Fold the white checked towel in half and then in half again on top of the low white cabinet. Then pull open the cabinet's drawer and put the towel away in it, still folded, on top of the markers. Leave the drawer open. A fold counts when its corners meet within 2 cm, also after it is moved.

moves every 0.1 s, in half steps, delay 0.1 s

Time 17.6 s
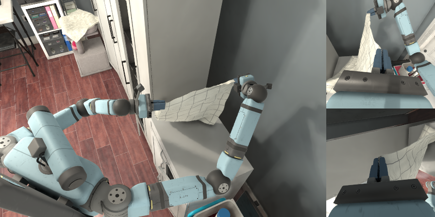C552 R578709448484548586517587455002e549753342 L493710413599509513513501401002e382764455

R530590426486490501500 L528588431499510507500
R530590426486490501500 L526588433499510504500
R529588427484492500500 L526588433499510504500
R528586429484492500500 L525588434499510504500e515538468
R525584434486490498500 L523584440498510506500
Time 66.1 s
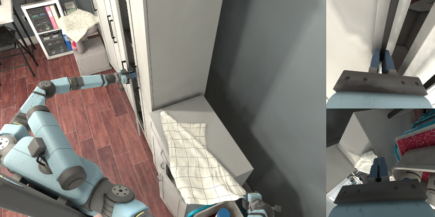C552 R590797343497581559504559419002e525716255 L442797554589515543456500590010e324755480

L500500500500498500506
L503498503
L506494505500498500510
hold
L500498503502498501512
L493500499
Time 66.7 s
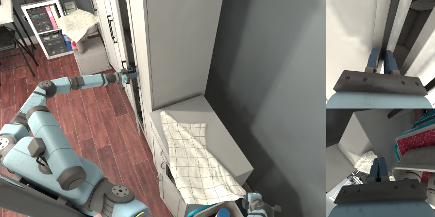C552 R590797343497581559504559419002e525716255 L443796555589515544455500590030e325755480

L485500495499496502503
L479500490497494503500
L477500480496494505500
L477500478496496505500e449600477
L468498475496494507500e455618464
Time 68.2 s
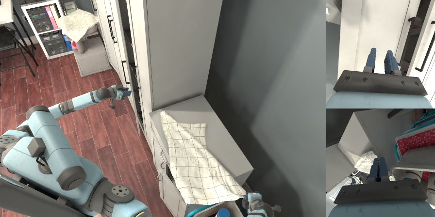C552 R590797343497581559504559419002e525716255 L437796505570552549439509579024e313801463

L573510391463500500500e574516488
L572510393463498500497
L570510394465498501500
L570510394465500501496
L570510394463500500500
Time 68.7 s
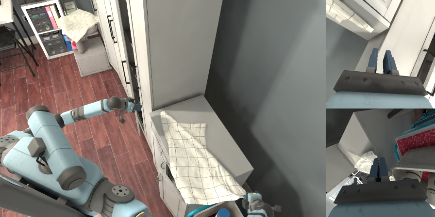C552 R590797343497581559504559419002e525716255 L457799475569566529438534570013e335806457

L568508395463498500497
L568506395465498501500
L570508394465498501500
L570508394464498498500
L568508395464498498496
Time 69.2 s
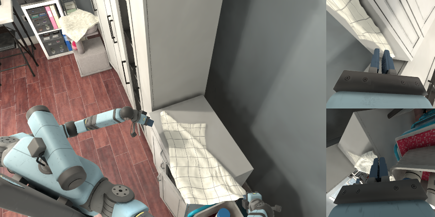C552 R590797343497581559504559419002e525716255 L476801446569572506436556553010e356811444

L566506396465498501500e566502451
L567508402467500501495e558486473
L562516413472500499500e545474494
L555522431477498499500e537482487
L550528445484498500500e533484486
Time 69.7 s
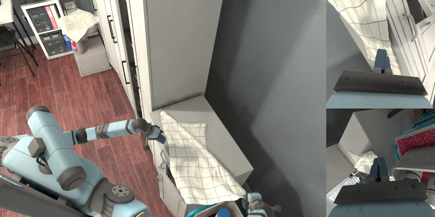C552 R590797343497581559504559419002e525716255 L494804420569571485436569533000e371808436

L545534454490500499500e529482491
L544536461493500499500e529486485
L543536463493500499500e530482489
L541534464492500501500e529480491
L535528469493500499500e526480494
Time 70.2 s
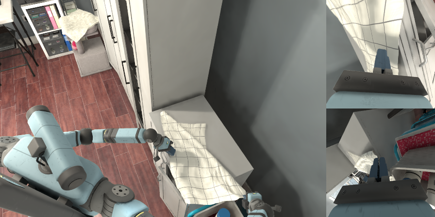C552 R590797343497581559504559419002e525716255 L507814407569569479436572526000e380803432

L524520478496500499500e518482497
L513512488497500500500e511488499
Le504494501
hold
R500500500
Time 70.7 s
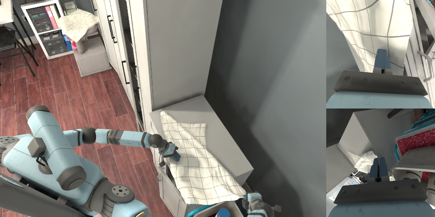C552 R590797343497581559504559419002e525716255 L512818403569569476435573523000e383800432

hold
L502502501
L502506501
L500508500
L498508499
L500510500
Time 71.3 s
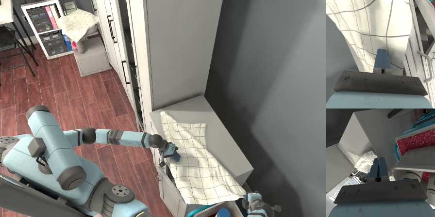C552 R590797343497581559504559419002e525716255 L512819403569569476435573523000e383801431

L500510500
L500508500
L500508500
L500510500
L500510500e499496507
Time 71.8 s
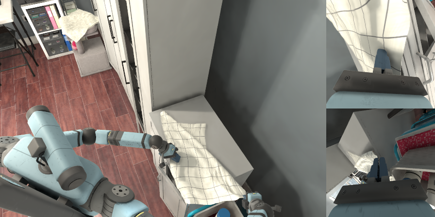C552 R590797343497581559504559419002e525716255 L512821403569568476436573523000e382802431

L500500500e500500500
hold
hold
hold
hold
hold
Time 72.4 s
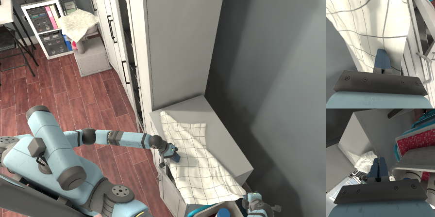C552 R590797343497581559504559419002e525716255 L512821403569569476436573523000e382802431

R503508515 L500500516
R504516532 L501500533
R506522545 L500502545
R506524551 L499502552
R504528556 L499500560
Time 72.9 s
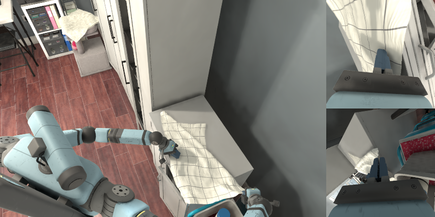C552 R591802352497581559504559419002e530720260 L512821412569569476436573523000e381800434

R506530563 L497502564
R509532566 L499502565
R506534566 L499500568
R507532565 L499502568
R507530565 L499502565
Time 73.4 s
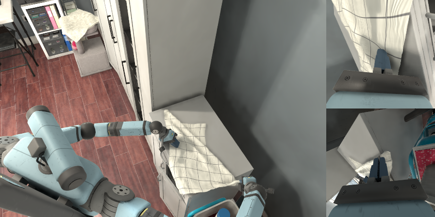C552 R593810370497581559504559419002e539731271 L512821430569568476436573523000e380797438

R507530559 L499500560
R505526552 L498500554
R505520544 L499502547
R503516537 L500500537
R503510521 L500500521
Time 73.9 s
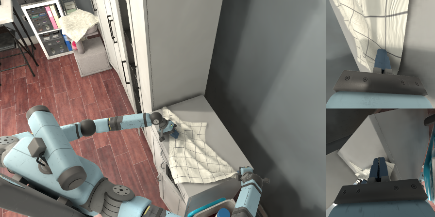C552 R595817383497581559504559419002e544740280 L511821444569568476436573523000e380793441

hold
hold
hold
R500502500
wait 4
R500502503 L502502504
R498500506 L501504511
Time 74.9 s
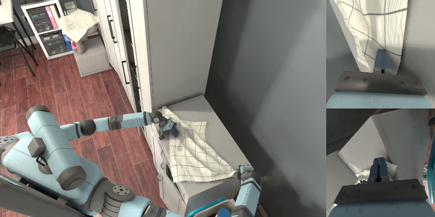C552 R595817384497581559504559419002e544741281 L511821445569569476436573523000e381793441

R494500516 L502504525
R491500529 L503504539
R489502538 L505504549
R487502536 L505504549
R488502529 L504504541
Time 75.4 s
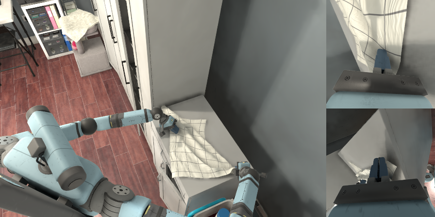C552 R592817391497581559504559419002e546744284 L512821454569568476436573523000e384789441

R493500520 L502504528
R498500511 L501504517
R499500504
hold
hold
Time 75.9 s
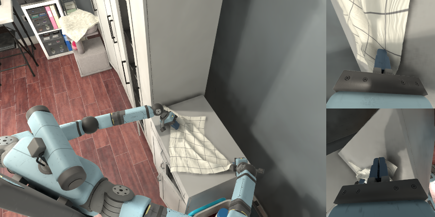C552 R591817394497581559504559419002e546746285 L513821459569568476436573523000e385787441

hold
L497492500
L492478493500498500511
L480462477500494497500
L464454459500492497531
L446456443498488496500
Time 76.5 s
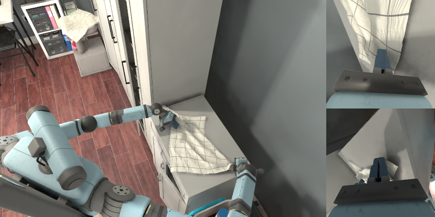C552 R591817394497581559504559419002e546746285 L509815455570568478436574521014e377790446

L436460431498484493525e422550525
L431464427497482492500
L434464430497482492509
L446470443497486495500
L462478459498492496500
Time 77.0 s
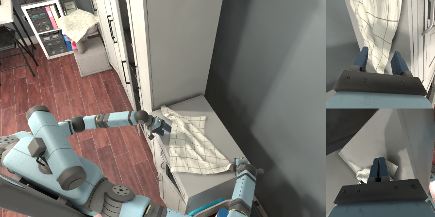C552 R591817394497581559504559419002e546746285 L492804437577563489438578510060e359802451

L481490479498496499500
L495498493
hold
L500500500
hold
L501500496501502498500
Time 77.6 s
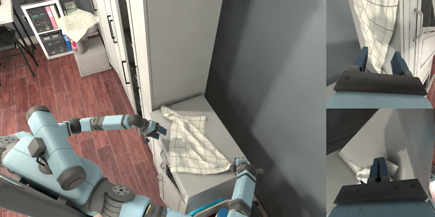C552 R591817394497581559504559419002e546746285 L488802433578562490439579508060e358803450

L503500487498506496500
L505496476495512493500
L507494461495518490500e500500500
L508490448495522485500e500498500
L508486438493526481500e501502496
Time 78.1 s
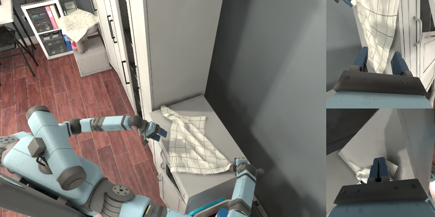C552 R591817394497581559504559419002e546746285 L490801426580556480445583512060e358804450

L508482430491530477500e502506494
L507476424490530472500e504508493
L506468423486528467500e504508493
L505462425483524464500e502508491
L502458433483518462500e504508490
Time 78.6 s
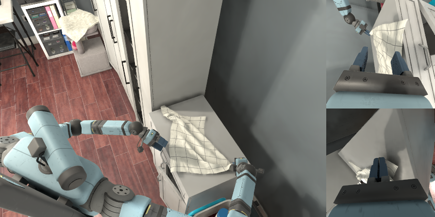C552 R591817394497581559504559419002e546746285 L492794406583531454472595514060e359805448

L501456440482512460500e504508490
L504456450479504460500e504510490
L504462461478496465500e505510488
L505470476481488470500e503512487
L508480488481480476500e502512486
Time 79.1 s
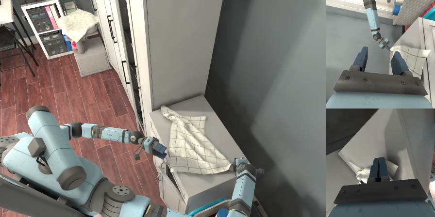C552 R591817394497581559504559419002e546746285 L493783393585491448508600496060e360808445

L511494496483474486500e503512487
L513510503487468494500e503512487
L513526506490468502500e503510487
L512542508494468513500e503508487
L509554505499470523500e502508489
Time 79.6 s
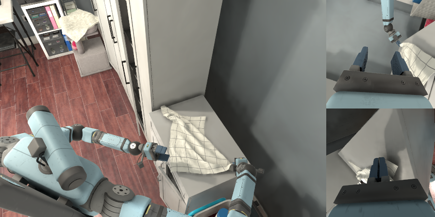C552 R591817394497581559504559419002e546746285 L496785393595480475517598488060e361810441

L504566501502474528500e504508490
L500572497504480532500e502506491
L495574490507484535500e504506493
L491572486510488535500e504504493
L485568484510494535500e502504494
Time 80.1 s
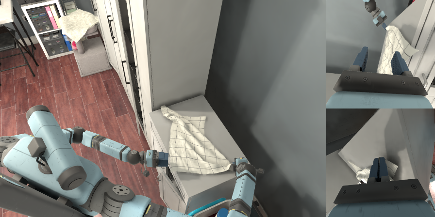C552 R591817394497581559504559419002e546746285 L496804392599509495490599493060e361813439

L485560484508498531500e501502496
L485552484506500526500e503502497
L486540485507502522500e503500497
L488528487504502517500e501500498
L492518491502502510500e501500498
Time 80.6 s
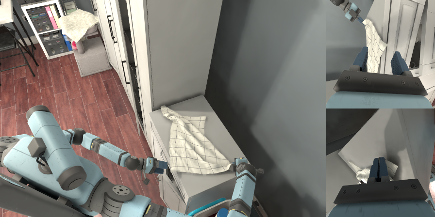C552 R591817394497581559504559419002e546746285 L492818388594534498466594500060e362813437

L497510497502500504500
hold
L500500500
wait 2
L506500500
L516502500
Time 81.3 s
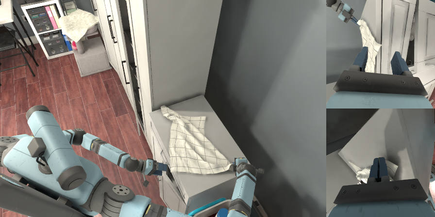C552 R591817394497581559504559419002e546746285 L491820387593537498463593501060e362813437

L527506502
L537508503500498500500
L541508501500496500500
L543510503499496502494
L537506503
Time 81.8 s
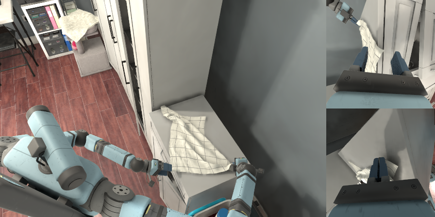C552 R591817394497581559504559419002e546746285 L500822387593537500463593500060e369812432

L527500502500498500478
L516492500
R500500500 L503486500500500500476
L496488502
L495498503500500500483
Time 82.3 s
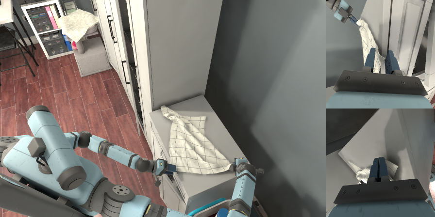C552 R591817394497581559504559419002e546746285 L505821388593538500462593499013e373810432

L496506502
L497508500
L499506502
L499502502
hold
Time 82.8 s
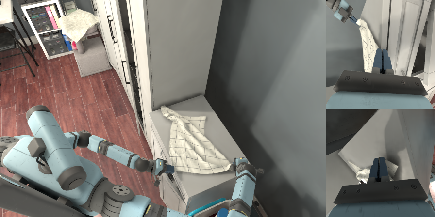C552 R591817395497581559504559419002e546746285 L504822388593538501462593499002e372811432

hold
L499498502
R499490507503496500500 L497488503496498499500
R498478514507490501500 L496476507491496498500
R495462524513484503500 L492454512487494497500
R494448534517480504500 L490434518480492496500
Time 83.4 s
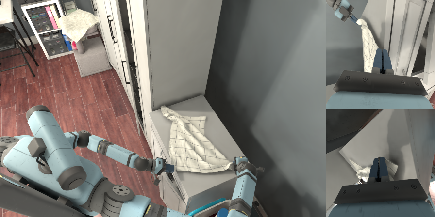C552 R590814397493578562508562422002e546746286 L503818389593537501463593494002e371811433

R492432543520474504500 L486418525474490493500
R489422549523470504500 L484408528470488492500
R488418553523474504500 L484404531470488492500
R486414556521482503500 L484404534472488492500
R483412559517492502500 L483406538474488491500
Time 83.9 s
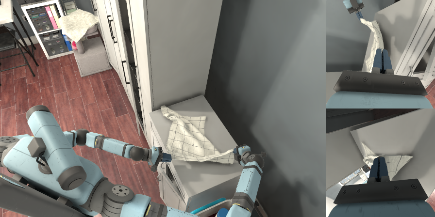C552 R588794410474564572521577439002e548750293 L499794397595531501471590468002e369810436

R483410559513500501500 L483406541475490489500
R480408560510502501500 L483406544478490489500
R479408561510506501500e508498533 L483408544478488489500
R478408563510506501500e507496535 L483406544477488490500
R479408561508506499500 L485406545478490492500
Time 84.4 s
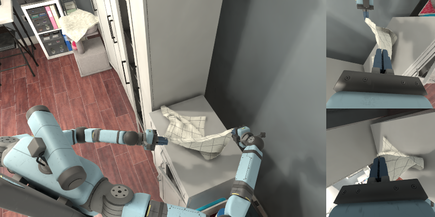C552 R582769426475556579520583448002e550751302 L495768408597523505484582445002e370808438

R480410562508508499500 L483408547479490490500
R480408562510508501500 L483410547478488489500
R480406560510506501500 L482408545478488489500
R480408560508506499500 L482406542477488490500e514456530
R479408561508508499500 L483408544477490490500e510444540
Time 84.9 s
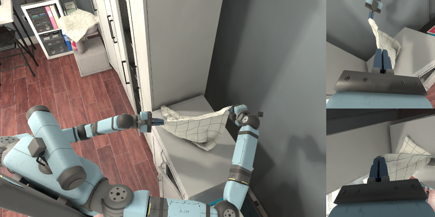C552 R577743443480549585517587453002e552750317 L490742421598516511497569428002e374800442

R478408563511508499500 L482408548478490489500e505440544
R479408561511506499500 L482408545478488489500e508444533
R480408560508506499500 L483408544479488490500e508440533
R480408560508508499500 L483408544479490490500e508434533
R479408561510508501500e489460567 L481408547477490490500e509440526
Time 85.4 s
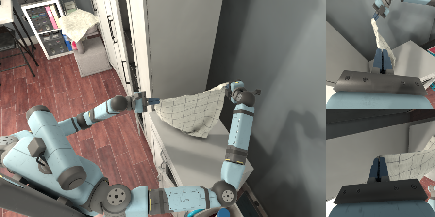C552 R572720459485543589515590459002e551745332 L486719432598510518510554416002e376786450

R479408561510506501500 L481408547477488490500e502432531
R480406560508508499500 L482408545478488489500e503432527
R479408561508508499500 L482408545479490490500e510436516
R479406561511508499500 L482410545477490490500e499430523
R480408560511508499500 L481408547477488490500e497426521
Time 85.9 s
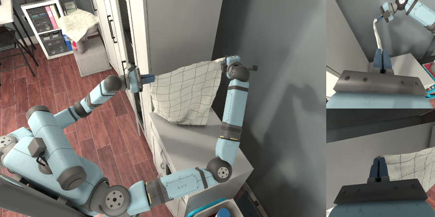C552 R565692477491535593512593466002e545730356 L480691446596506526523531408002e377764459

R480408560508506499500 L481408547479488490500e509434508
R480408560508506499500 L482408542478490489500e501430511
R480408560510508501500 L482412545478490489500e491420516
R481418552508508499500 L482420542481490491500e495432509
R483432544507506498500 L485432532485492493500e506450500
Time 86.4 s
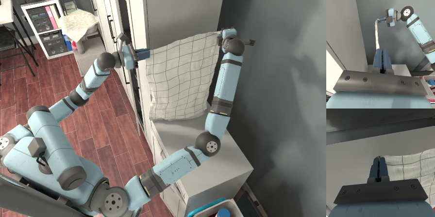C552 R560666494497527596510596473002e531712376 L475666459594504535535509407002e377744462

R492452530506506500500 L490450521488494495500
R496468520504504501500 L495470515493496496500
R499486510 L498486506497498497500
L499498502
R503500500
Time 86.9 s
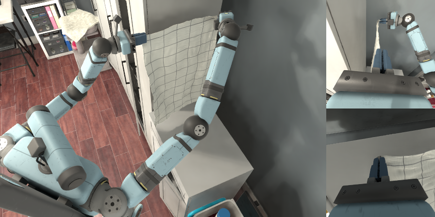C552 R557657500499524597510596476002e523705382 L473656464592503539539500408002e378738461

hold
hold
R500500500
hold
hold
